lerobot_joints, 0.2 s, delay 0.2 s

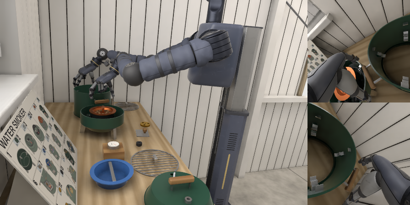R joints 57 23 -36 53 53 -61 -36, 738 -245 897, 13 -15 -98, 75 66 0, 96, tips 16 -13 123, 24 105 124, 6 107 125, -10 40 66, -22 39 60. L joints 65 4 -79 82 28 -106 102, 566 -19 907, -1 1 -100, -82 -57 0, 96, tips 15 12 123, 24 -106 124, 6 -106 125, -10 -40 66, -22 -39 59. Torso joints 717. Base. Camera 255 1116 1251, 3 -95 -30, -99 -6 8
{"right_j1.pos": 57.2, "right_j2.pos": 23.1, "right_j3.pos": -36.2, "right_j4.pos": 52.8, "right_j5.pos": 53.1, "right_j6.pos": -60.9, "right_j7.pos": -36.1, "right_grip.pos": 100, "right_thumb_x.pos": 15.5, "right_thumb_y.pos": -12.6, "right_thumb_z.pos": 122.9, "right_index_x.pos": 23.8, "right_index_y.pos": 105.4, "right_index_z.pos": 124.4, "right_middle_x.pos": 6.1, "right_middle_y.pos": 106.5, "right_middle_z.pos": 125.0, "right_ring_x.pos": -9.7, "right_ring_y.pos": 40.2, "right_ring_z.pos": 66.0, "right_little_x.pos": -21.6, "right_little_y.pos": 38.8, "right_little_z.pos": 59.9, "left_j1.pos": 65.2, "left_j2.pos": 3.5, "left_j3.pos": -78.6, "left_j4.pos": 81.7, "left_j5.pos": 28.0, "left_j6.pos": -106.2, "left_j7.pos": 102.2, "left_grip.pos": 100, "left_thumb_x.pos": 14.6, "left_thumb_y.pos": 11.8, "left_thumb_z.pos": 122.9, "left_index_x.pos": 24.1, "left_index_y.pos": -105.8, "left_index_z.pos": 124.3, "left_middle_x.pos": 6.4, "left_middle_y.pos": -106.5, "left_middle_z.pos": 125.3, "left_ring_x.pos": -9.5, "left_ring_y.pos": -40.0, "left_ring_z.pos": 66.1, "left_little_x.pos": -21.6, "left_little_y.pos": -38.9, "left_little_z.pos": 59.4, "t1.pos": 716.6, "forward.pos": 0.0, "left.pos": 0.0, "turn_left.pos": 0.0}

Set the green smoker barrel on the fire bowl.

{"right_j1.pos": 57.1, "right_j2.pos": 23.0, "right_j3.pos": -36.2, "right_j4.pos": 52.7, "right_j5.pos": 53.0, "right_j6.pos": -60.7, "right_j7.pos": -36.1, "right_grip.pos": 100, "right_thumb_x.pos": 16.0, "right_thumb_y.pos": -12.7, "right_thumb_z.pos": 122.9, "right_index_x.pos": 23.9, "right_index_y.pos": 105.8, "right_index_z.pos": 124.3, "right_middle_x.pos": 6.2, "right_middle_y.pos": 106.3, "right_middle_z.pos": 125.0, "right_ring_x.pos": -9.8, "right_ring_y.pos": 40.2, "right_ring_z.pos": 66.0, "right_little_x.pos": -21.4, "right_little_y.pos": 38.8, "right_little_z.pos": 60.0, "left_j1.pos": 64.8, "left_j2.pos": 0.8, "left_j3.pos": -79.2, "left_j4.pos": 77.6, "left_j5.pos": 27.1, "left_j6.pos": -104.4, "left_j7.pos": 102.8, "left_grip.pos": 100, "left_thumb_x.pos": 14.7, "left_thumb_y.pos": 12.0, "left_thumb_z.pos": 122.9, "left_index_x.pos": 24.1, "left_index_y.pos": -105.7, "left_index_z.pos": 124.4, "left_middle_x.pos": 6.4, "left_middle_y.pos": -106.7, "left_middle_z.pos": 125.3, "left_ring_x.pos": -9.6, "left_ring_y.pos": -40.0, "left_ring_z.pos": 66.2, "left_little_x.pos": -21.1, "left_little_y.pos": -39.0, "left_little_z.pos": 58.7, "t1.pos": 717.0, "forward.pos": 0.0, "left.pos": 0.0, "turn_left.pos": 0.0}
